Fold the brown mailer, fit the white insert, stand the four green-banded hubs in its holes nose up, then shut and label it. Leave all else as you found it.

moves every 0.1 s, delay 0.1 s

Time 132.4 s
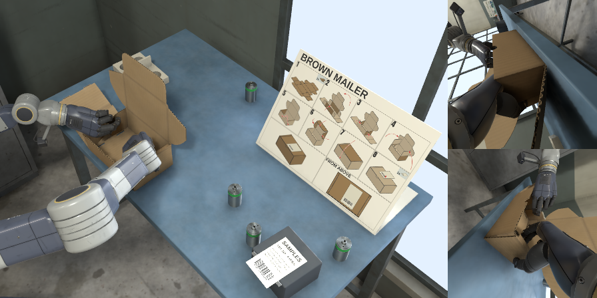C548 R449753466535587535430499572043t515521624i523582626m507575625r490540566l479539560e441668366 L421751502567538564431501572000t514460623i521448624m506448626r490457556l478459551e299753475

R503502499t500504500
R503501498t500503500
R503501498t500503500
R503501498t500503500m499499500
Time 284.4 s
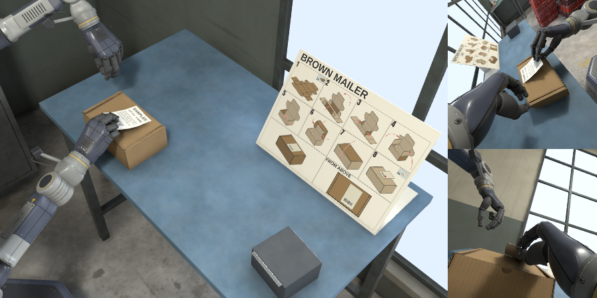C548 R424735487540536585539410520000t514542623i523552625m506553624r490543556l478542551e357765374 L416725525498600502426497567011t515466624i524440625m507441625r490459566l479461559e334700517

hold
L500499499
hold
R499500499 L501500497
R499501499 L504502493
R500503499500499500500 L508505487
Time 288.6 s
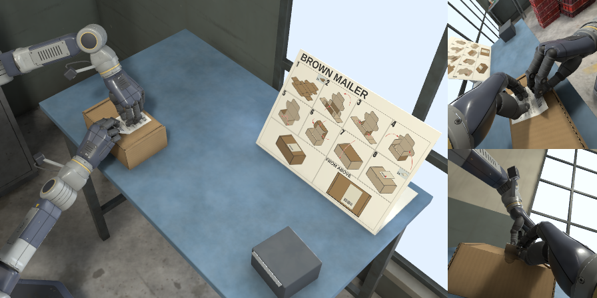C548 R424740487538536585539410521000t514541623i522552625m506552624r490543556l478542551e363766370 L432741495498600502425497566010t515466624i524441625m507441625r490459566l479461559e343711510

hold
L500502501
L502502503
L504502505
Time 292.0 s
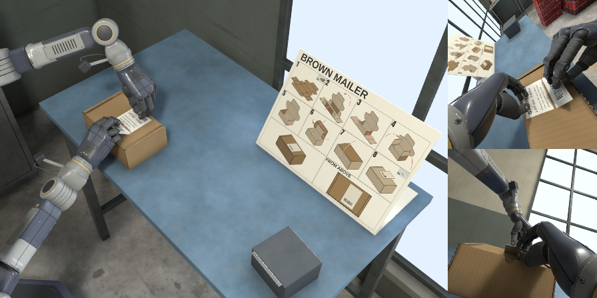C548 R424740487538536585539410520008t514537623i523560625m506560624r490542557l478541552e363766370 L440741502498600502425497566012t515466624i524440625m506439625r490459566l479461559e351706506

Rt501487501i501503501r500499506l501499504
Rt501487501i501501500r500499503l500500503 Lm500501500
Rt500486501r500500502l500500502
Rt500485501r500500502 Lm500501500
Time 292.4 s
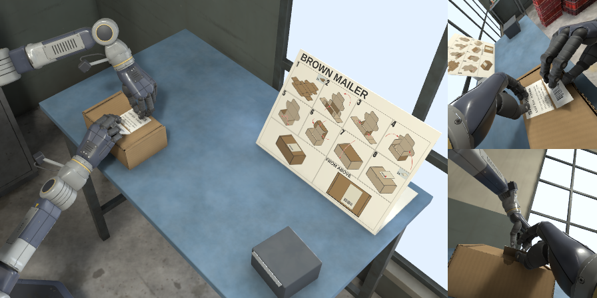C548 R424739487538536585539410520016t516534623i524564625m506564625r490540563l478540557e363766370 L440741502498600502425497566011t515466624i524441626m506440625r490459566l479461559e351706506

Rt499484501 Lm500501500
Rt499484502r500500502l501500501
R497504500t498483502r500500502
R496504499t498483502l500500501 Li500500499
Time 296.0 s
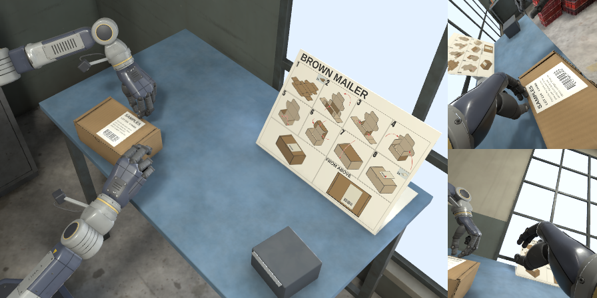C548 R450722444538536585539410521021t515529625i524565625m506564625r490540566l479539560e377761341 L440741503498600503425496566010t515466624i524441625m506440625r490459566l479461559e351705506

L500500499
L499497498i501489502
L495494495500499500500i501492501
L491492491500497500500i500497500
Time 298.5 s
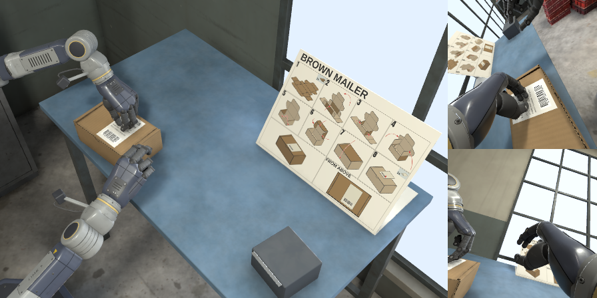C548 R451722444538536585539410521021t515529625i524565625m506564625r490540566l479539560e377761341 L429742490498600502419497558000t515459622i523444624m506444623r490459564l479461558e338715512

L490504490t499509503i501495503m500495503r500500502l500500502
L490504490i502493503r500500502l500500502
L490504490i502491503m500493503
L490505489t500505502m501494503r500500501l500500501
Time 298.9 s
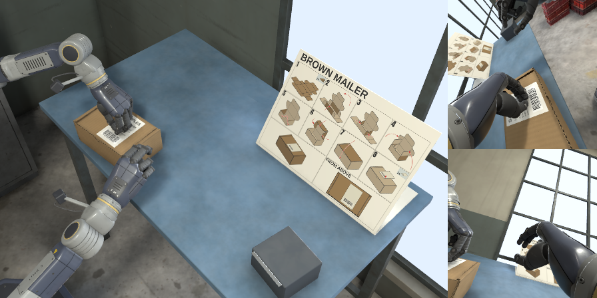C548 R451722444538536585539410521021t515529625i524565625m506564625r490540566l479539560e377761341 L425742486498600502418497558004t514463624i523444624m506443624r490459565l479461559e335717512

L491505490t501504501i501493502m501494503
L492505491i501494502
L493505492
L494505493t500500499
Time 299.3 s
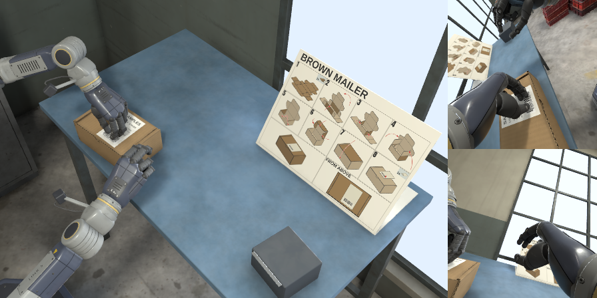C548 R451722444538536585539410521021t515529625i524565625m506564625r490540566l479539560e377761341 L422742483498600502418498558012t515467625i524440626m506440625r490460566l479461560e334718512

L495505494t500499500
L496505496
L496505497t500499500i501497501
hold
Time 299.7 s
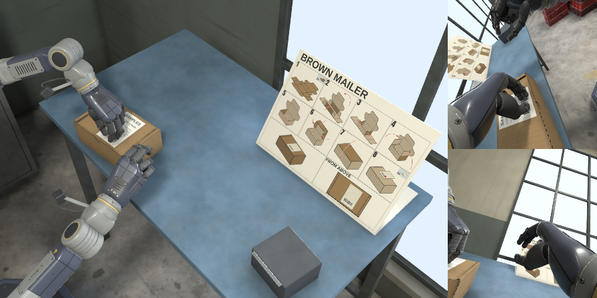C548 R451722444538536585539410521021t515529625i524565625m506564625r490540566l479539560e377761341 L421742481498600502418498558012t515467625i524439626m506440626r490460566l479461560e333719512

Li501498500
L498505498i501499500
Rt500496500i500504500m500504500 L498503498t500504500i501495500m500493501
Rt500488500i500512500m500513500 L498495499t500512500i501485500m500483501
Rt500480500i500520500m500520500 L498484501t500520500i502477499m500474500
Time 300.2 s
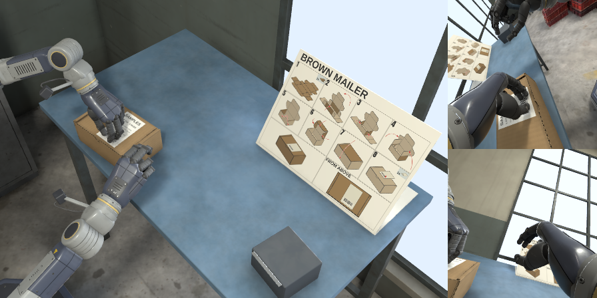C548 R451722444538536585539410521030t515524625i524569626m506569625r490540566l479539560e377761341 L421741481497600502419497558022t515470624i525433626m506433626r490460566l479461560e333719513

L494469506t500522500i499478499m500476499
L486461512i498489500m500489499
L478461518i498497500m500499500
Rm500501500 L473465522i499501500m500503500e483482512
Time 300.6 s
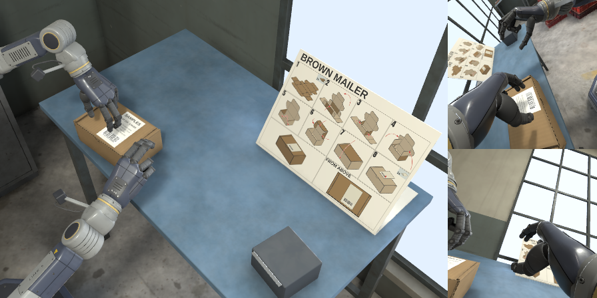C548 R451722444538536585539410521061t515509625i524585625m506585625r490540566l479539560e377761341 L416726486497600502419497558064t515491625i524413626m506412626r490460566l479461560e332712516

L468473525i500501500
L464481527
L461485528
L460487528
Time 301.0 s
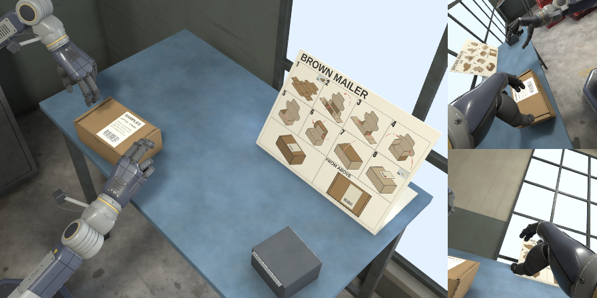C548 R451722444538536585539410521062t515508624i524585625m506585625r490540566l479539560e377761341 L398716500498600502419497558063t515492624i524414626m506414626r490460566l479461560e320709520

L460488529e469497506
L462489528e470494505
L470491522e475493503
L479493514e479489503
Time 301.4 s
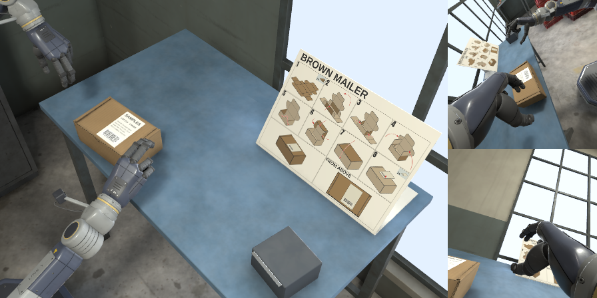C548 R451722444538536585539410521062t515508624i524585625m506585625r490540566l479539560e377761341 L385712510498600501419497558063t515492624i524414626m506414626r490460566l479461560e307707522

L489496506e488491502
hold
hold
hold
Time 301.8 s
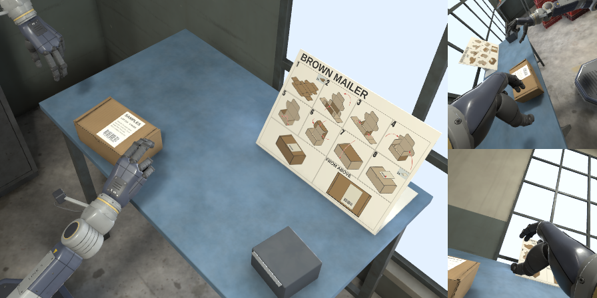C548 R451722444538536585539410521062t515508624i524585625m506585625r490540566l479539560e377761341 L382711512497600502419497558063t515492624i524414626m506414626r490460566l479461560e304705523

R499500499 L500500499
hold
hold
hold
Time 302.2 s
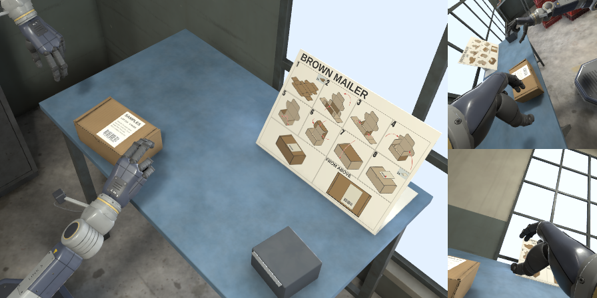C548 R451722444538536585539410521062t515508624i524585625m506585625r490540566l479539560e377761341 L382711512497600502419497558063t515492624i524414626m506414626r490460566l479461560e304705523

hold
hold
hold
hold
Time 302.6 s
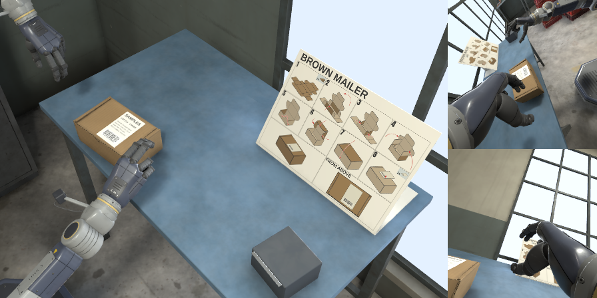C548 R451722444538536585539410521062t515508624i524585625m506585625r490540566l479539560e377761341 L382711512497600502419497558063t515492624i524414626m506414626r490460566l479461560e304705523

done
